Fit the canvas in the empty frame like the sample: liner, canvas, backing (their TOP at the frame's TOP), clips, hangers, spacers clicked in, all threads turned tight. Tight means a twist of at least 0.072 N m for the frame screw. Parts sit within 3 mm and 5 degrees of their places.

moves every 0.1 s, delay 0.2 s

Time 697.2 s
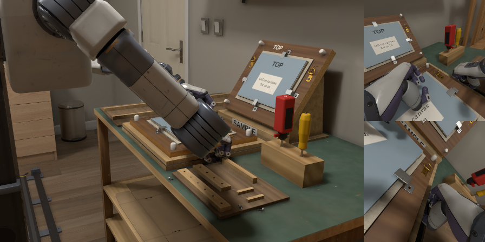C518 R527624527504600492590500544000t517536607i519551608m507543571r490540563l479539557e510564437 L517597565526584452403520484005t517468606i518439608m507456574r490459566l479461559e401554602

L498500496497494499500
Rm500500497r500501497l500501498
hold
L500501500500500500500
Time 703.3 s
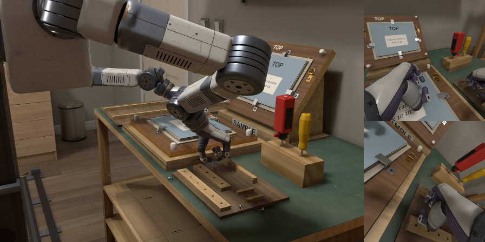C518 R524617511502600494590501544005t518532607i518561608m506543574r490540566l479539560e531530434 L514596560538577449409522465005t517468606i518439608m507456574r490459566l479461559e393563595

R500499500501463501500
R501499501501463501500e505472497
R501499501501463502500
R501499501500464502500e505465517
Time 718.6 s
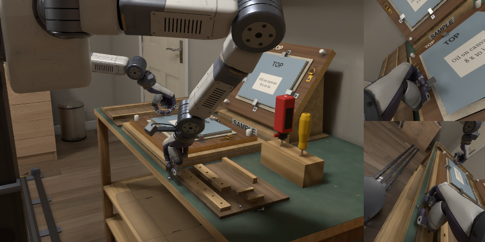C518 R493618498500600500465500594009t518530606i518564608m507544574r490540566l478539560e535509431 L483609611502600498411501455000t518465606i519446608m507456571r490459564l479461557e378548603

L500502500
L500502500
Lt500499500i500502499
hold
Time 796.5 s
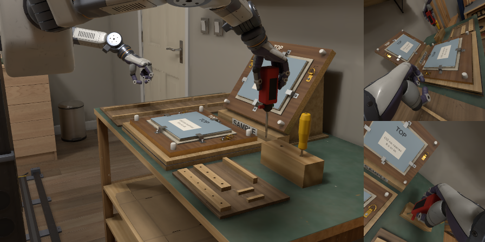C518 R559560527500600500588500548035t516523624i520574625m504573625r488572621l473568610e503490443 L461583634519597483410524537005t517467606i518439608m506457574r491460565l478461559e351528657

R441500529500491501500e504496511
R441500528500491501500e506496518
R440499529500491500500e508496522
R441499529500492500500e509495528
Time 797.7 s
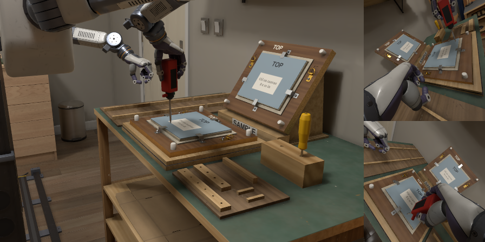C518 R485561563500600499565501576035t516523624i520574625m504573625r488572621l473568610e510485476 L460583634519597483410524537005t517467606i518439608m506457574r491460565l478461559e351528657

R494513503500499500500t501545479r500494499e502510509
R499511500e501508504
R500506499
hold
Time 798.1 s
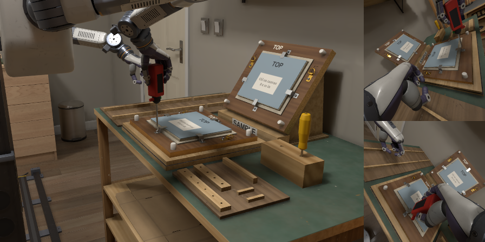C518 R476566567499600499562501579035t516523624i520574625m504573625r488572621l473568610e510488487 L460584634519597483410524537005t517467606i518439608m506457574r491460565l478461559e351528657

hold
hold
R500499500
hold
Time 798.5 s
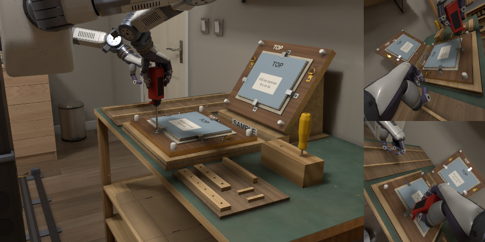C518 R476568567499600499562501579035t515523624i520573625m504573625r487573622l473568610e510489487 L460583634519597483410524537005t517467606i518439608m506457574r491460565l478461559e351528657

hold
R500501500
R500503500499500500500
R500503500
R500502500
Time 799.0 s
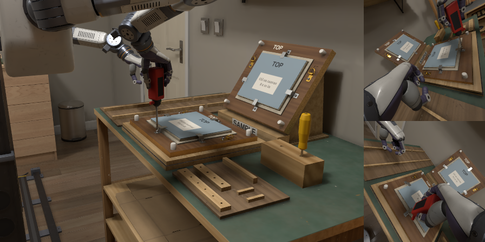C518 R476568567499600499562501579035t515523624i520573625m504573625r487573622l473568610e510490487 L460583634519597483410524537005t517467606i518439608m506457574r491460565l478461559e351528657

R500501500
hold
hold
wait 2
R500501500
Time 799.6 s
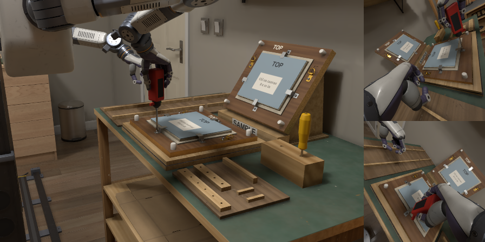C518 R476569567499600498562502579035t515523624i520573625m504573625r487573622l473568610e510490488 L460583634519597483410524537005t517467606i518439608m506457574r491460565l478461559e351528657

R500503500
R500504500499501500500
R500505500
R500506500499500500500
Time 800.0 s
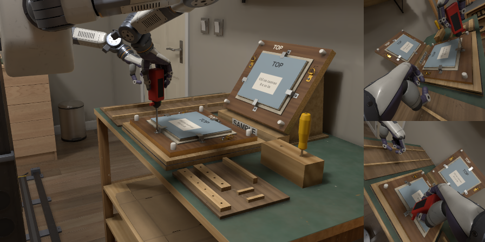C518 R476569567499600498561502579035t515523624i520573625m504573625r487573622l473568610e511491488 L460583634519597483410524537005t517467606i518439608m506457574r491460565l478461559e351528657

R501507500
hold
R501507499
hold
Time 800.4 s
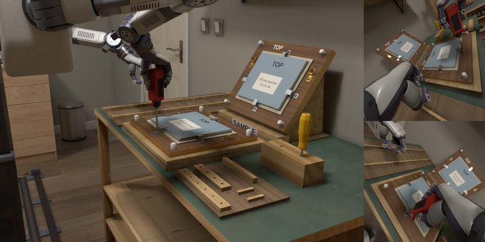C518 R476570568500600498562502579035t515523624i520573625m504573625r487573622l473568610e510491489 L460583634519597483410524537005t517467606i518439608m506457574r491460565l478461559e351528656

hold
hold
hold
R501507499
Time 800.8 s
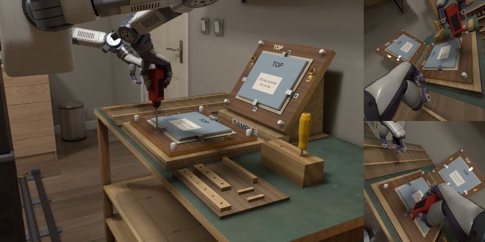C518 R476570568500600498562502579035t515523624i520573625m504573625r487573622l473568610e510491489 L460583634519597483410524537005t517467606i518439608m506457574r491460565l478461559e351528656

hold
hold
hold
R500507498
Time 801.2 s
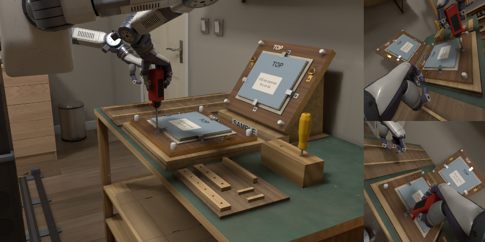C518 R476570568500600498562502579035t515523624i520573625m504573625r487573622l473568610e510491489 L460583634519597483410524537005t517467606i518439608m506457574r491460565l478461559e351528656

hold
R501507499
R501507499
hold
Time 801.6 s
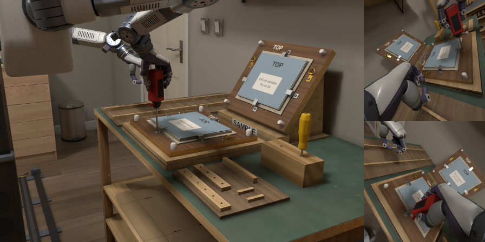C518 R475570568500600498562502579035t515523624i520573625m504573625r487573622l473568610e510491489 L460583634519597483410524537005t517467606i518439608m506457574r491460565l478461559e351528657

hold
hold
hold
R501507499
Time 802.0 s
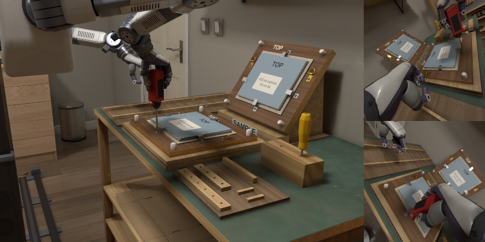C518 R475570568500600498562502579035t515523624i520573625m504573625r487573622l473568610e510491489 L460583634519597483410524537005t517467606i518439608m506457574r491460565l478461559e351528657

hold
hold
hold
hold
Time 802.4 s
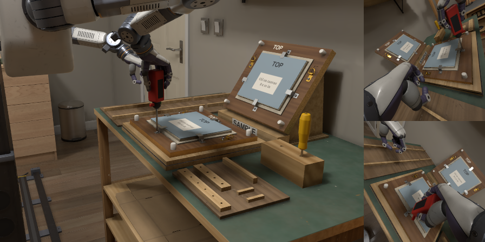C518 R476570568500600498562502579035t515523624i520573625m504573625r487573622l473568610e511491489 L460583634519597483410524537005t517467606i518439608m506457574r491460565l478461559e351528657

hold
R501506499
R501506498
Rt511546480i500475492
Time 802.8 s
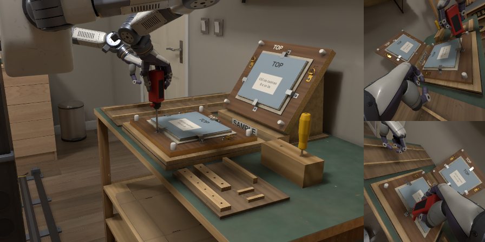C518 R475571568500600498561502579035t511522624i521572625m504574625r487575622l473568610e511492489 L460583634519597483410524537005t517467606i518439608m506457574r491460565l478461559e351528657

R502506498t517547480i499478492m499484495r501490498
Rt522548479i499481493
Rt525549479
hold
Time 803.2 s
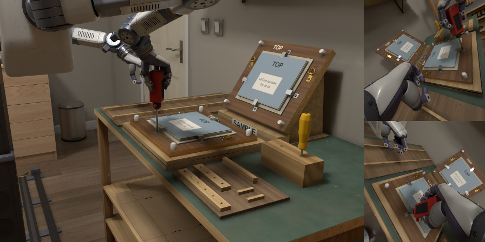C518 R475571568500600498560502580033t500521622i522566624m506573625r488578622l473568610e511492489 L460583634519597483410524537005t517467606i518439608m506457574r491460565l478461559e351528657

Rt527549478
Rt528550477r499490498
hold
hold
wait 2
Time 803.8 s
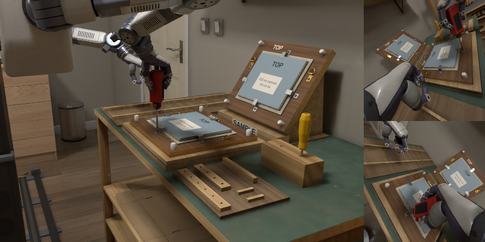C518 R475571568500600498559502580034t502521623i523566624m506573625r487577622l473568610e511492488 L460583634519597483410524537005t517467606i518439608m506457574r491460565l478461559e351528657

R502504499499501500500
R501503499499497500500
R501501498499492501500t526550476i497481493m498484495
R501499498500489501500e499493490
R500498498500487500500t524550476i497478492
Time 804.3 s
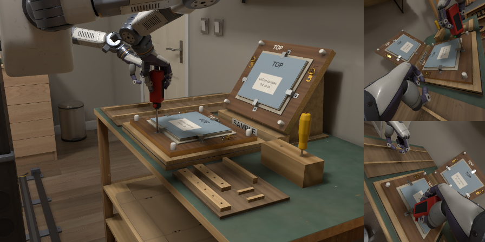C518 R475571567500600497556502583034t504521623i523567624m506573625r487577622l473568610e511491488 L460583634519597483410524537005t517467606i518439608m506457574r491460565l478461559e351528657

R499497499500486499500
R499496499500486500500
R499496499500487500500
R499497499500488500500t515548476i498473491r501494499
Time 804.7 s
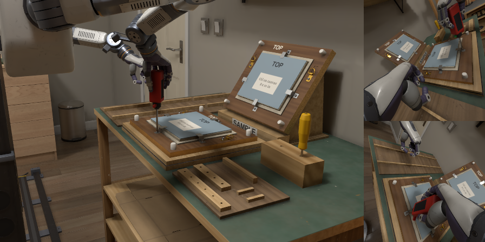C518 R476571567500600497537503593035t513521624i522571625m504573625r486574621l473568610e511488482 L461583634519597483410524537005t517467606i518439608m506457574r491460565l478461559e351528657

R499497499500487500500e497489496
R499496499500487500500
R499496499500487500500t509546477i500471490m500486495r501495500
R498496499500488500500t506546477
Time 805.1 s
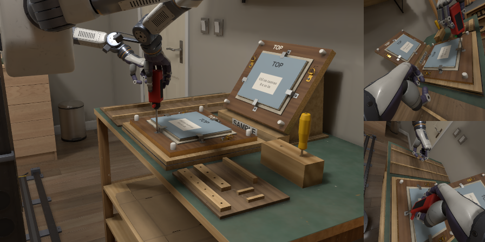C518 R476571566501600497516503599034t521523624i520573625m503572625r486571621l473568610e510485479 L461584634519597483410524537005t517467606i518439608m506457574r491460565l478461559e351528657

R499496499500490500500t503545478i500470490
R498495499500492500500t500544478i499469489r501496500e496485502
R498494498500493500500e495484503
R499497499499495500500t495543480m501490497r500496499
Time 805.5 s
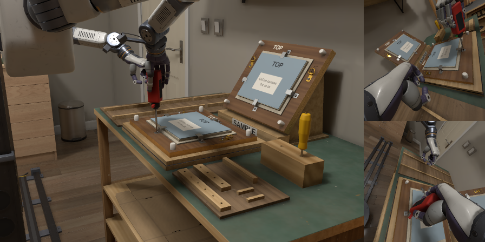C518 R476570566501600497497503600033t528524624i520574625m503570625r487566621l473568610e509481478 L461584634519597483410524537005t517467606i518439608m506457574r491460565l478461559e351528657

Rt492542480r500501500
Rt491542480m502490496r500503500
Rt490542480r500501500
Rt491542480r501495499
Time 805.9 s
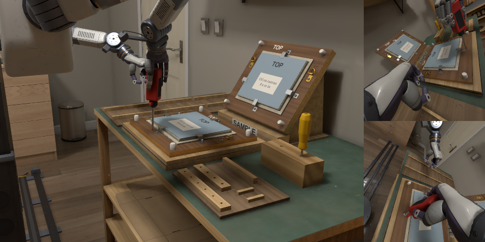C518 R475569566502600497490503599031t530526623i517574625m502569625r487564621l473568610e508476480 L460583634519597483410524537005t517467606i518439608m506457574r491460565l478461559e351528657

Rt492542480r501493498
hold
Rt492543480m501487495r501492497
hold
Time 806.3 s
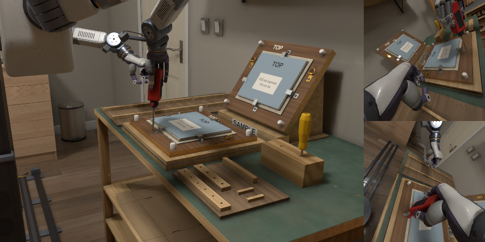C518 R475569566502600497490503599033t524525624i517575625m503571625r488567622l473568610e507476480 L460583634519597483410524537005t517467606i518439608m506457574r491460565l478461559e351528657

Rt492543480
R500497500
R500490502t494545479i503470490m502487495r501492498
R501484509500502500500
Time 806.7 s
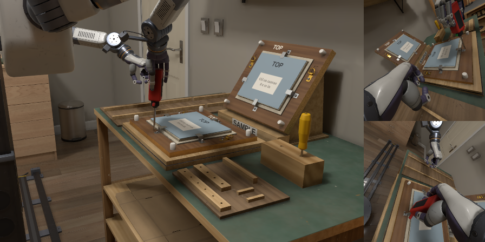C518 R475569566501600497490503599034t520523624i517574625m502571625r488568622l473568610e508476480 L460584634519597483410524537005t517467606i518439608m506457574r491460565l478461559e351528657

R503485528500510499500
R505490548500521497500i500473491r501490497
R507496561500529497500e496513558
R508499566501532497500i499475492e489512566
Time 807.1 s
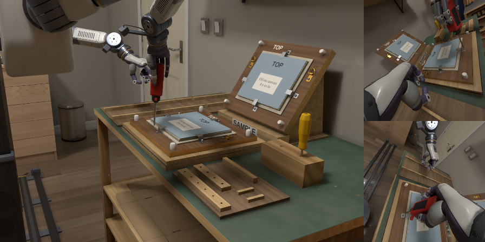C518 R476564570502600497496503600035t514521624i521571625m503572625r488571622l473568610e506473483 L460583634519597483410524538005t517467606i518439608m506457574r491460565l478461559e351528657

R508500567501533496500e481510570
R507499564500532496500
R505502549500525497500t504547479r500489497e480518552
R503505531500516498500e489524532
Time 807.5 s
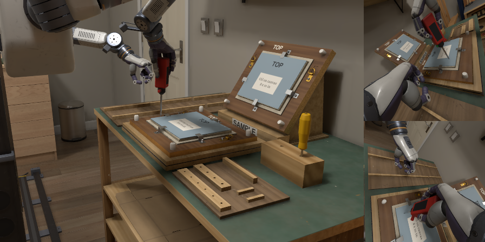C518 R480564597504600495539503592035t512521624i523571625m504572625r489573622l473568610e502478509 L461584634519597483410524537005t517467606i518439608m506457574r491460565l478461559e351528657

R503509514500508498500e497523515
R503509504e501517505
R501506500
Rt505547479r499489497
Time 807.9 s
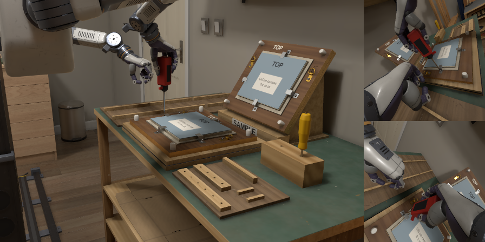C518 R481566612506600493561502579035t512521624i523571625m504572625r489573622l473568610e497487525 L460584634519597483410524537005t517467606i518439608m506457574r491460565l478461559e351528657

hold
hold
Rt505547479
hold
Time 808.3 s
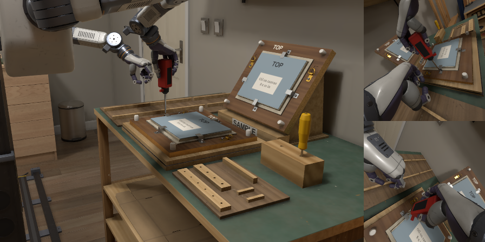C518 R481568612506600494562501579035t513521624i523571625m504572625r488573622l473568610e497489525 L460583634519597483410524537005t517467606i518439608m506457574r491460565l478461559e351528656

R500499499
hold
Rt505547478i498475491
R499500499501501500500
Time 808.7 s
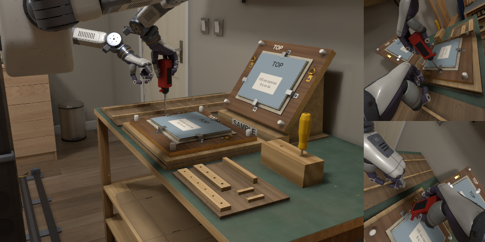C518 R481568612506600494562501579035t514521624i523571625m504572625r488572622l473568610e497489525 L460584634519597483410524537005t517467606i518439608m506457574r491460565l478461559e351528656

R499500498e504508496
hold
R500499499
R500500499
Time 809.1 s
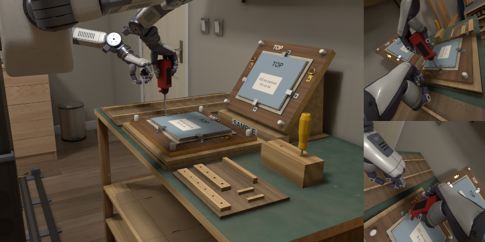C518 R481568612506600494562501578035t514521624i522571625m503572625r488572621l473568610e498490524 L460584634519597483410524537005t517467606i518439608m506457574r491460565l478461559e351528656

R500502500e503509497
R500503500e504515497
R500502500t506547479i498474491e504513496
Re502506498
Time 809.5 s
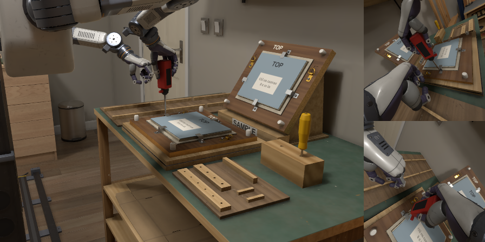C518 R481569611506600494562501578035t514521624i522571625m503572625r488572621l473568610e498493524 L460584634519597483410524537005t517467606i518439608m506457574r491460565l478461559e351528657

R499500500
hold
R499500501t502547478e501507499
R499499502e501507499
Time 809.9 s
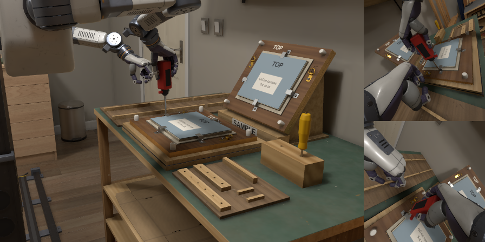C518 R481569611506600494562501578035t518521625i519572625m503571625r487569621l473568610e499496523 L460583634519597483410524538005t517467606i518439608m506457574r491460565l478461559e351528656

Re500502500
R499499502
Rt500547479
R499499501
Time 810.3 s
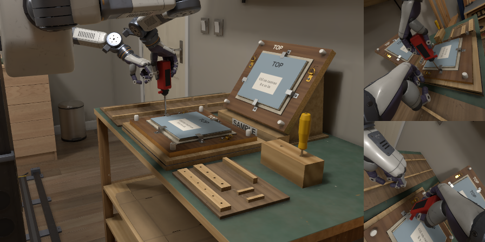C518 R481569612506600494562501578035t518521625i519572625m503571625r487569621l473568610e499498523 L460584634519597483410524537005t517467606i518439608m506457574r491460565l478461559e351528657

hold
R500498500
R500496500
R500495500
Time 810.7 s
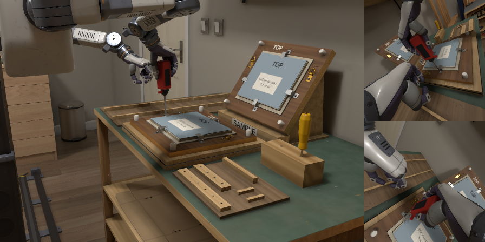C518 R480569612506600494562501578035t517521625i519572625m503571625r487569621l473568610e499498524 L460583634519597483410524537005t517467606i518439608m506457574r491460565l478461559e351528657

R500495499
R500496499t499547479
hold
hold
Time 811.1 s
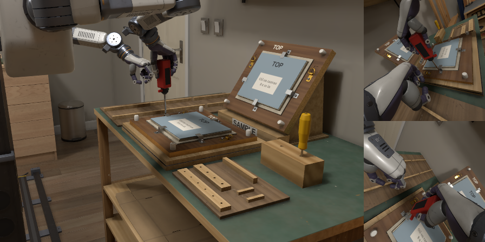C518 R481568612506600494562501578035t517521625i519572625m503571625r487569621l473568610e499498523 L460583634519597483410524537005t517467606i518439608m506457574r491460565l478461559e351528657

hold
hold
R500500500
R500502500
R499503500
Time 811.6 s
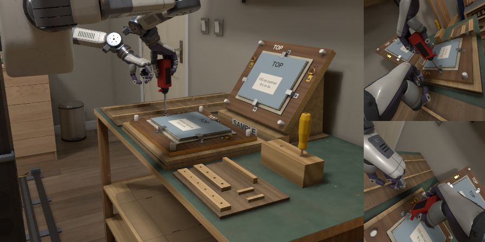C518 R481568612506600494562501578035t516521624i519572625m503571625r487570621l473568610e499498523 L460584634519597483410524537005t517467606i518439608m506457574r491460565l478461559e351528657

R499502500
hold
hold
R500499500t499547479
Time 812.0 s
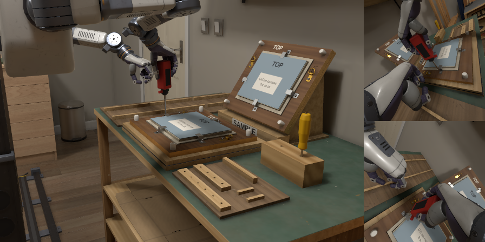C518 R481569612506600494562501578035t516521624i519572625m503571625r487570621l473568610e499498523 L460584634519597483410524537005t517467606i518439608m506457574r491460565l478461559e351528657

hold
hold
R499499500
Re501506499
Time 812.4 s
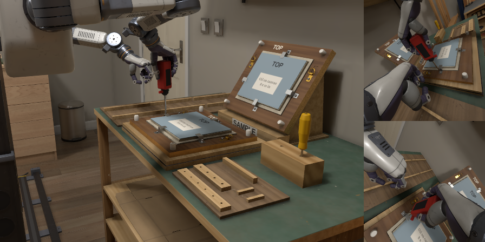C518 R481569612506600494562501578035t514521624i519572625m503572625r487571621l473568610e499498523 L460583634519597483410524537005t517467606i518439608m506457574r491460565l478461559e351528657

R498499500
R499499500e501510499
hold
R499499500
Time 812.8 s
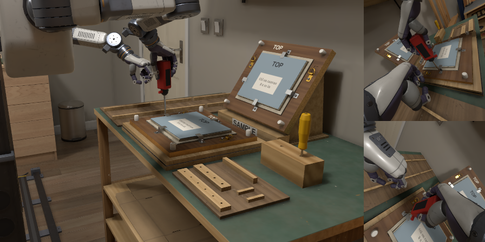C518 R480569612506600495562501578035t514521624i519572625m503572625r487571621l473568610e499500523 L460584634519597483410524537005t517467606i518439608m506457574r491460565l478461559e350528657

R499498501
R498499501
hold
R498499500
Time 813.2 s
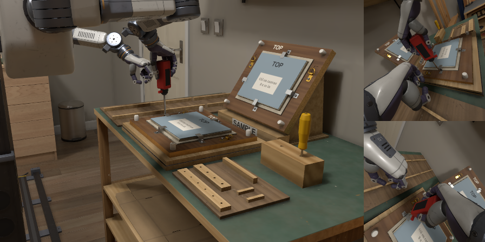C518 R480569613506600494562501578035t514521624i519572625m503572625r487571621l473568610e499502523 L460583634519597483410524537005t517467606i518439608m506457574r491460565l478461559e350529657

hold
hold
hold
hold
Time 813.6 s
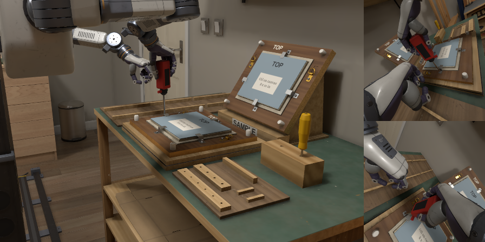C518 R479569613506600494562501578035t514521624i519572625m503572625r487571621l473568610e499502523 L460583634519597483410524537005t517467606i518439608m506457574r491460565l478461559e350529657

hold
R501499499500500501500
R502500499501499502500
R502500499
R502500499
R501500499500500501500t502547479i501474491
